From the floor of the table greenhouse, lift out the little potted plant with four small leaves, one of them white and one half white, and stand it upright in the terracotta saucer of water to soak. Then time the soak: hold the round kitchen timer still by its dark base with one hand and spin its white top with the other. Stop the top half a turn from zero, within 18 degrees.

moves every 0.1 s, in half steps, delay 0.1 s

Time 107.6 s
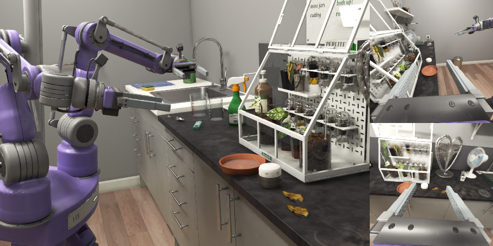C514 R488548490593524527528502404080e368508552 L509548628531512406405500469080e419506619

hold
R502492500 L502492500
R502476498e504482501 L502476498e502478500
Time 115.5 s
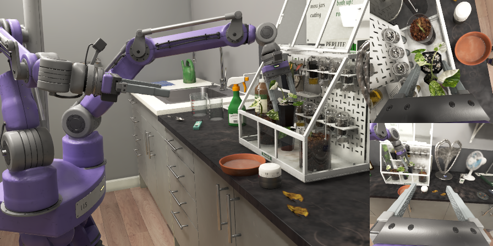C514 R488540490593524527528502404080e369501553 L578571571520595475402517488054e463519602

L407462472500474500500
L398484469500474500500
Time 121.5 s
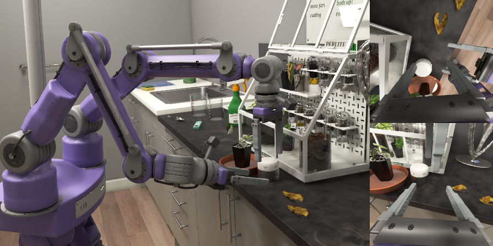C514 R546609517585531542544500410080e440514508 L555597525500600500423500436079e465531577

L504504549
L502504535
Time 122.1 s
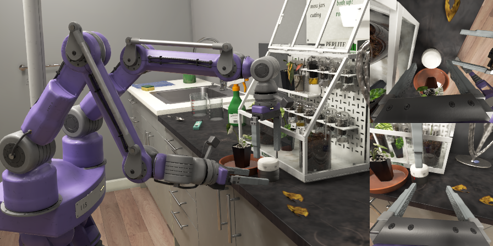C514 R546609518585531542544500410080e440514508 L556599536500600500423500437079e463526582

L500512498
L501522496
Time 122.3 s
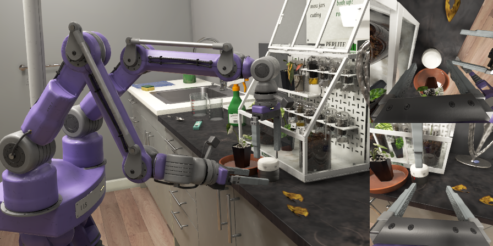C514 R546609518585531542544500410080e440514508 L556599536500600500423500437079e463526582

R500500500 L501528496
L500528498
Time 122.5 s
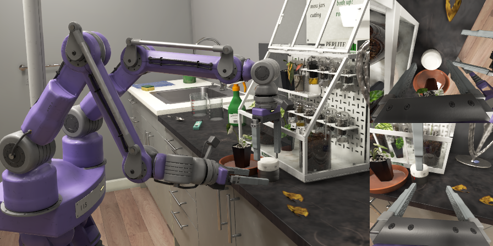C514 R546609518585531542544500410080e440514508 L557601535500600500423500437079e464527581

L500526500
L500522500
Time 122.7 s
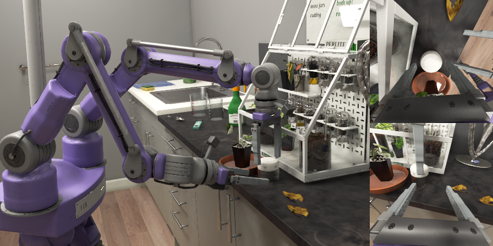C514 R546609518585531542544500410080e440514508 L557604535500600500423500437079e464527581

L500514500
hold
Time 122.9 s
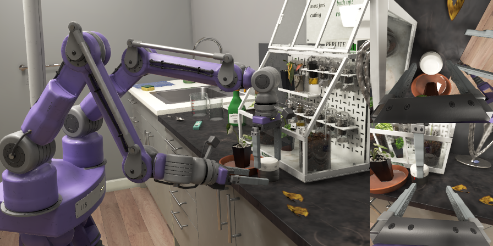C514 R546609518585531542544500410080e440514508 L557607535500600500423500437079e464528581

hold
hold
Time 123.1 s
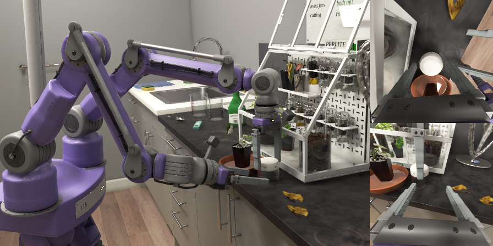C514 R546609518585531542544500410080e440514508 L557607535500600500423500437079e465528581

L500500500500500500460
L500500500500500500460
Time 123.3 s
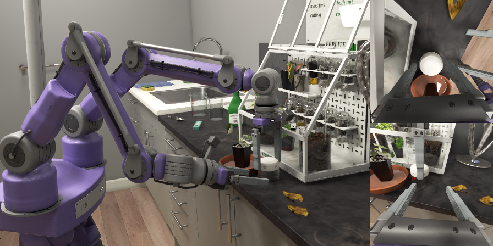C514 R546609518585531542544500410080e440514508 L557607535500600500423500437079e465528581

L500500500500500500460
L500500500500500500460
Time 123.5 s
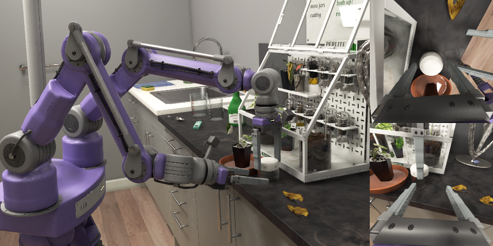C514 R546609518585531542544500410080e440514508 L557607535500600500423500437071e465528581

L500500500500500500490
L500500500500500500490
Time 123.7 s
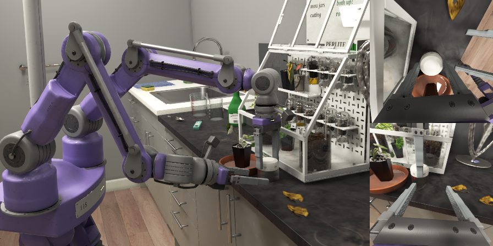C514 R546609518585531542544500410080e440514508 L557607535500600500423500437061e465528581

L500500500500500500490
hold
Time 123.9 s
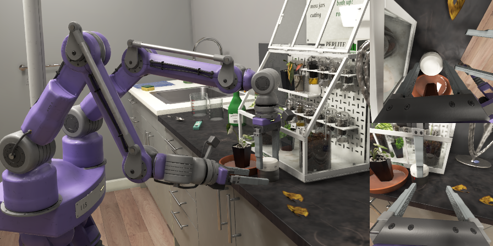C514 R546609518585531542544500410080e440514508 L557607535500600500423500437061e465528581

hold
hold
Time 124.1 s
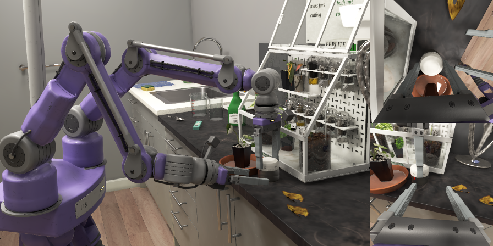C514 R546609518585531542544500410080e440514508 L557607535500600500423500437061e465528581

hold
L501496496
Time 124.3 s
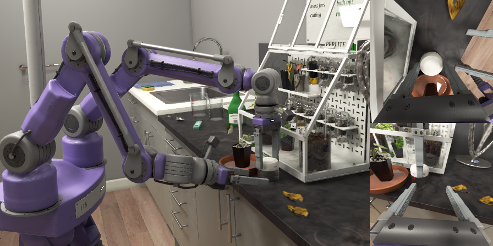C514 R546609518585531542544500410080e440514508 L557607535500600500423500437061e465528581

L502490488
L502490474
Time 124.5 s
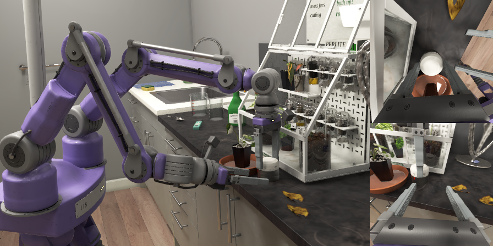C514 R546609518585531542544500410080e440514508 L557607535500600500423500437061e465528581

L502496464
L501500460
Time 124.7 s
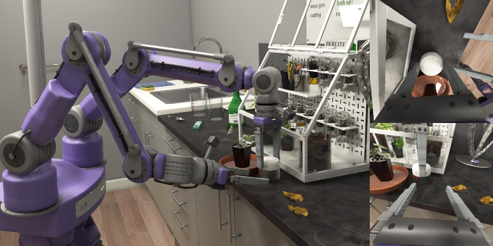C514 R546609518585531542544500410080e440514508 L557606532500600500423500437061e465530579

R502500500 L500502462
R509504506 L502504476
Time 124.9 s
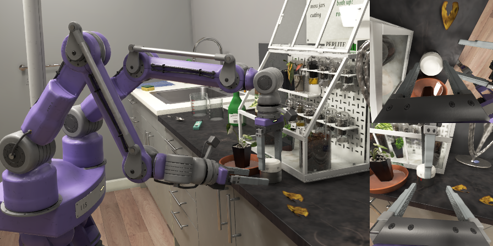C514 R546609518585531542544500410080e440514508 L557606528500600500423500437061e466532577

R520508514 L502506490
R531512521
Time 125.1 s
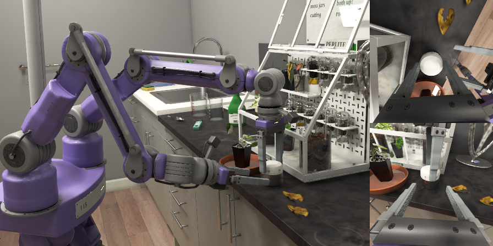C514 R547609518585531542544500410080e441515508 L557606525500600500423500437061e467534576

R538516525
R539516523
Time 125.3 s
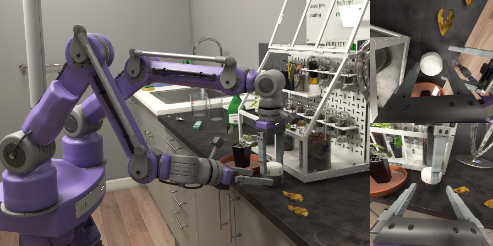C514 R550610520585531542544500410080e443516509 L557607524500600500423500437061e467535575

R535514522
R530512517
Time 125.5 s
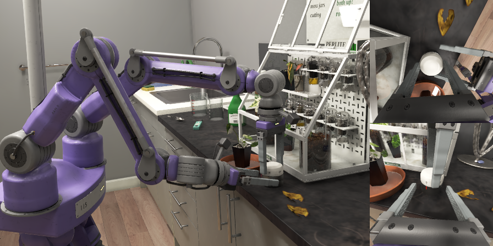C514 R553612522585531542544500410080e445519510 L557607524500600500423500437061e467535575

R524510512
R513504506
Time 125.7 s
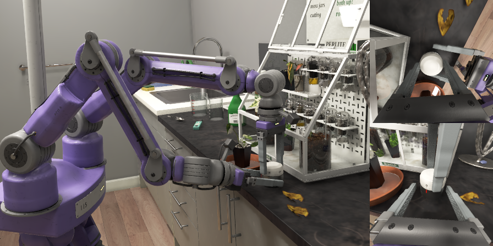C514 R558614525585531542544500410080e447521511 L557607524500600500423500437061e467535575

hold
R500500500
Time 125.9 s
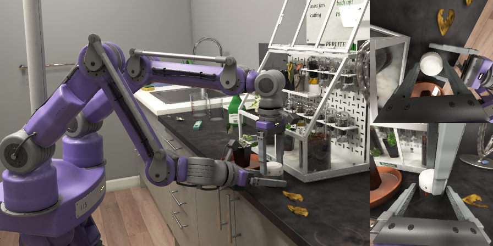C514 R560614526585531542544500410080e448521511 L557607524500600500423500437061e467535575

hold
R500500500498500500460
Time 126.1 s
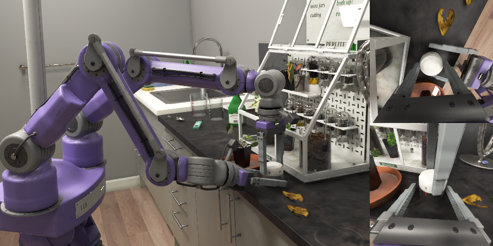C514 R560614526585531542544500410080e448521511 L557607524500600500423500437061e467535575

R500500500498500500460
R500500500500500500460
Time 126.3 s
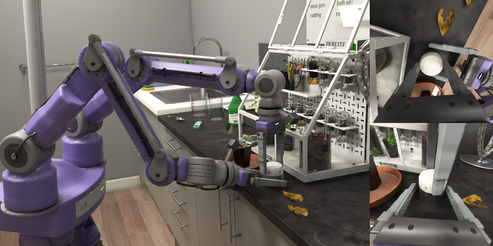C514 R560614526585531542544500410080e448521511 L557607524500600500423500437061e467535575

R500500500500500500460
R500500502500498500460 L500500498
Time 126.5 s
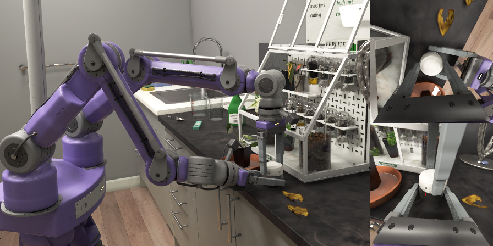C514 R560614526585531542544500410061e448521511 L557607525500600500423500437061e467535575

R500500502500498500490
R500500500500500500490
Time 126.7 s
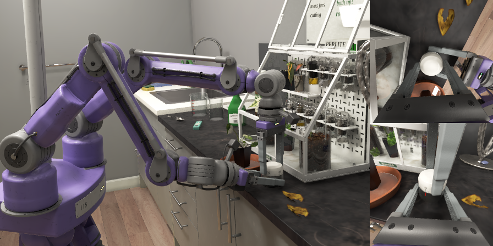C514 R560614525585531542544500410061e448521511 L557607525500600500423500437061e467535575

R498500502500500500490
hold
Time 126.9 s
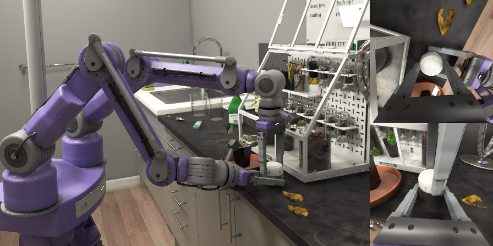C514 R560614525585531542544500410061e449522511 L557607524500600500423500437061e467535575

R500500502
hold
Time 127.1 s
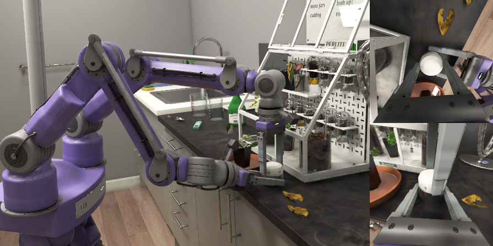C514 R560614525585531542544500410061e448522511 L557607524500600500423500437061e467535575

hold
hold
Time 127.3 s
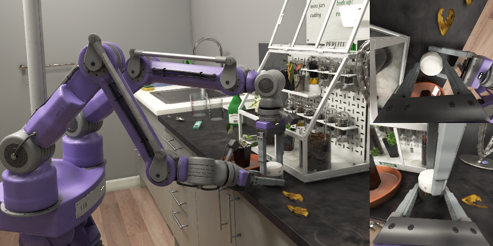C514 R560614525585531542544500410061e449522511 L557607524500600500423500437061e467535575

L500500498500520500500
L500500498500544500500
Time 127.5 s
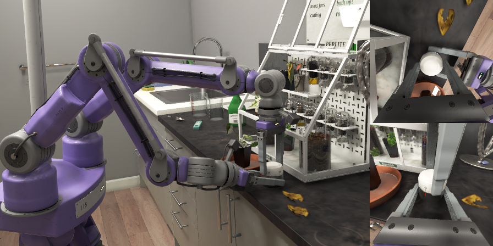C514 R560614525585531542544500410061e449522511 L557607524500600500423500437061e467535575

L500500498500570500500
L500500498500592500500
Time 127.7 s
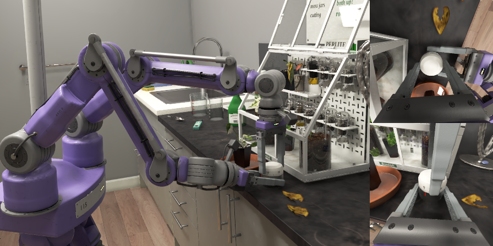C514 R560614525585531542544500410061e449522511 L557607524500600501414500449061e467535575

L500500498500604500500
L500500498500610500500
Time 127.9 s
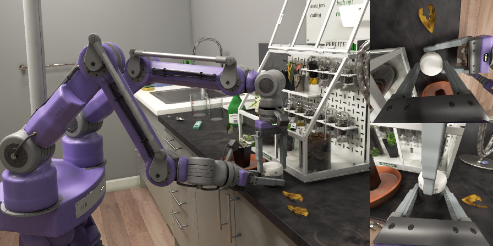C514 R560614525585531542544500410061e449522511 L557607524500600501402500480061e467535575

L498500498500610500500
L498500498500610500500
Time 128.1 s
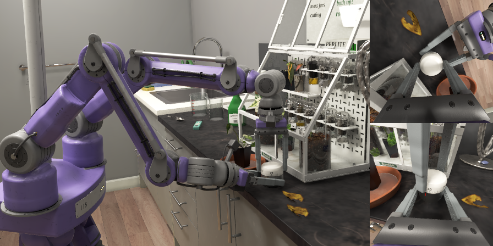C514 R560614525585531542544500410061e449522511 L557607524500600501402500521061e467535575

R500500502500500502500 L498500498500610500500
L498500498500610502500
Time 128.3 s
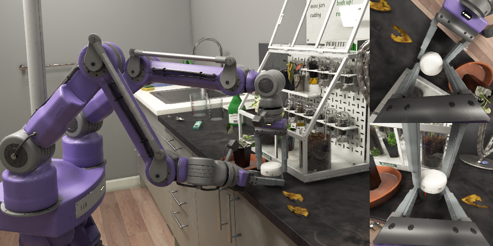C514 R560614525585530542544500410061e449522511 L557607524500600500418500558061e467535575

L500500500500610500500
L498500500500610500500
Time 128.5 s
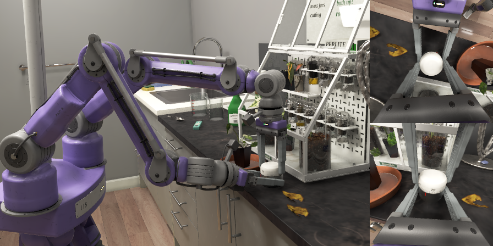C514 R560614525585531542544500410061e448521511 L557607524500600500440500580061e467535575

L498500500500610500500
L498500498500608500500
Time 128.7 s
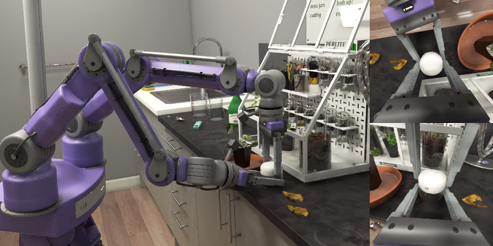C514 R560614526585531542544500410061e448521511 L557607524500600500487500599061e467535575

L498500498500606500500
L500500500500602500500
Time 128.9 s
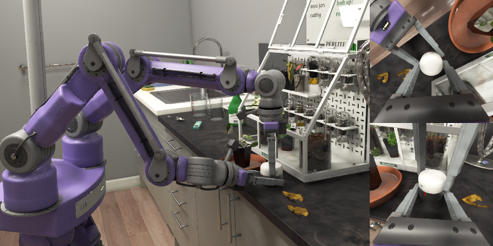C514 R560614526585531542544500410061e448521511 L557607524500600500527500596061e467535575

L500500500500582500500
L500500500500556500500
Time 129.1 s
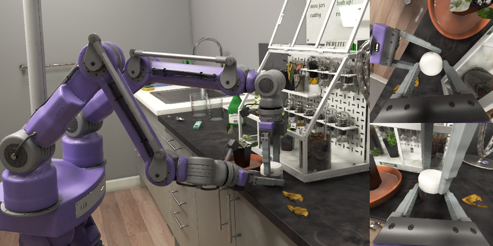C514 R560614526585531542544500410061e448521511 L557607524500600500554500584061e467535575

L498500500500530500500
hold
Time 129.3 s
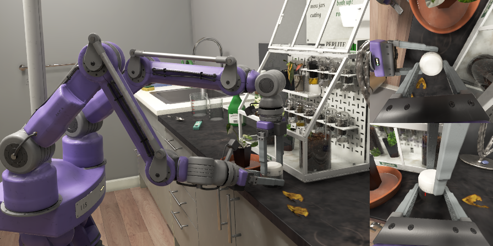C514 R560614526585531542544500410061e448521511 L557607524500600500577500563061e467535575

hold
R500500498500500500519 L500500500500500500519
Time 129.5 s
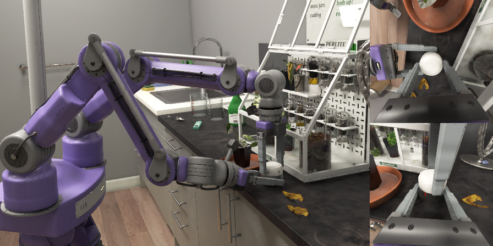C514 R560614526585531542544500410061e448521511 L557607524500600500580500560061e467535575

hold
hold
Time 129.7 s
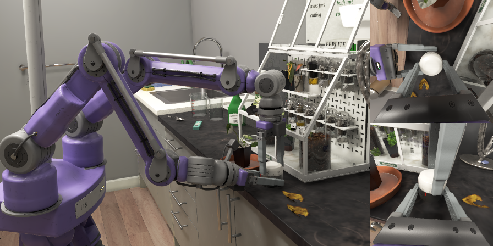C514 R560614526585531542544500410061e448521511 L557607524500600500580500560061e467535575

hold
R498498500 L500498500
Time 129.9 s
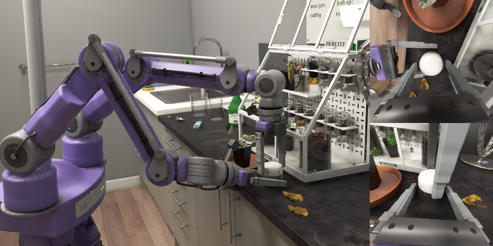C514 R560614526585531542544500410077e448521511 L557607524500600500580500559075e467535575

R487494494 L500486500
R474490487 L500468500498500498500
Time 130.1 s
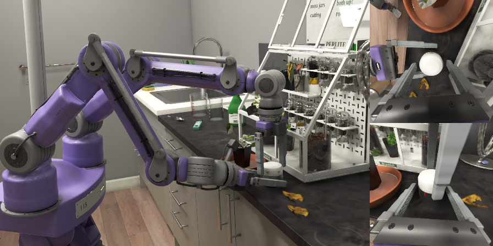C514 R560614525585531542544500410080e448521511 L557607524500600500580500559080e467535575

R459482481 L498446502497500495500
R449476475 L496428501493500491500
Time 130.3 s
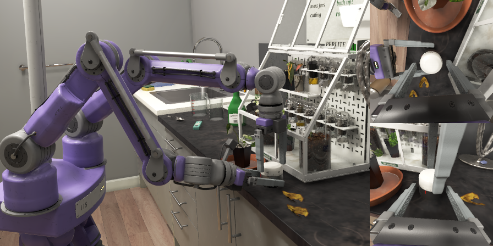C514 R557613524585531542544500410080e447520510 L557604524501600500580500560080e466534576

R444468472 L496420501491500482500
R442464472 L496422501488500478500
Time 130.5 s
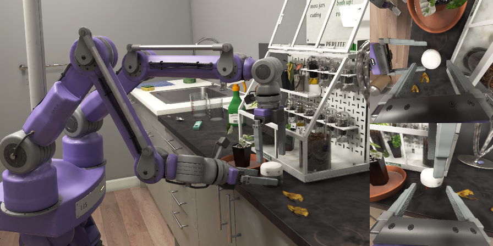C514 R551611521585531542544500410080e443517509 L557596524504600497580499560080e464530577

R451468476 L498438502489500480500
R468478484 L500460502492500487500
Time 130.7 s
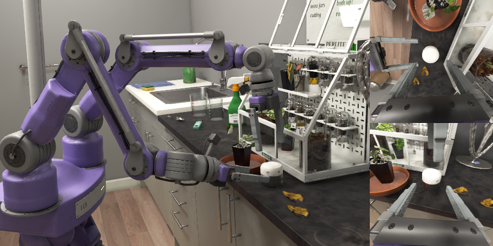C514 R545607518585531542544500410080e438512509 L557587524512599493580495560080e459522580

R487490492 L500482500497500493500
R498496498
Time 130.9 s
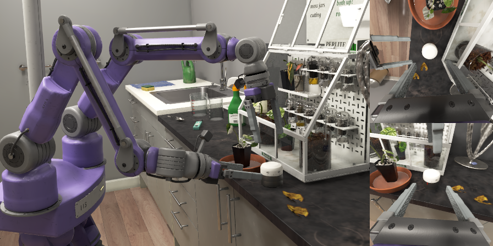C514 R541604516585531542544500410080e434510509 L556583525517598490580492560080e455518582

R500500500
hold
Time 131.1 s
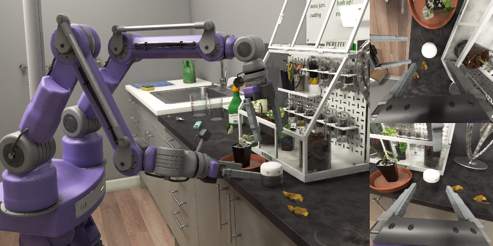C514 R541604516585531542544500410080e434510509 L556582525518598490580491560080e454517583

hold
hold
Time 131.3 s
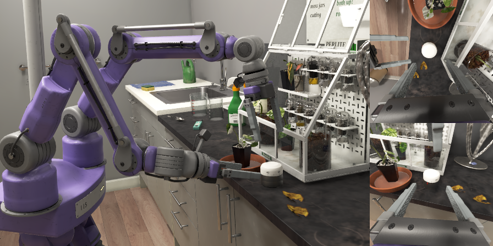C514 R540604516585531542544500410080e434510509 L556582525518598490580491560080e455517583

hold
hold
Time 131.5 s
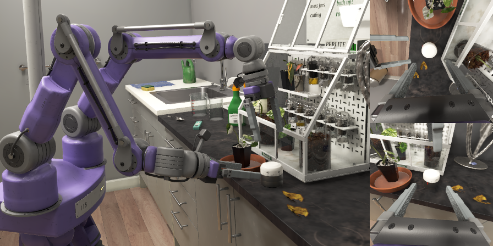C514 R540604516585531542544500410080e434510509 L556582525518598490580491560080e455517583

hold
hold
